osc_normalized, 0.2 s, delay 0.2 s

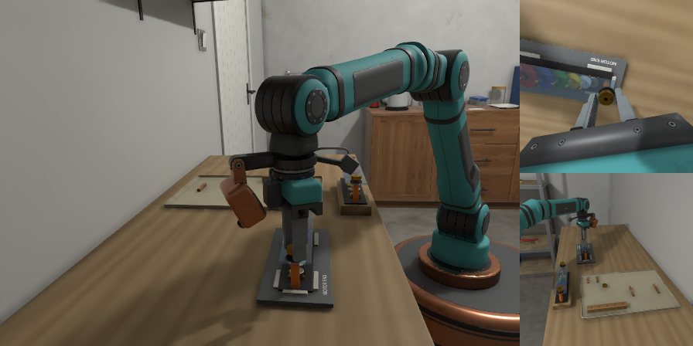R 765 548 886, 0 0 -100, -14 99 0, 32. Camera 871 1058 1160, -10 -96 -27, -99 12 -5

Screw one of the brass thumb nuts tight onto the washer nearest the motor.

[0.002, -0.002, 0.000, 0.003, 0.005, 0.661, 0.42]
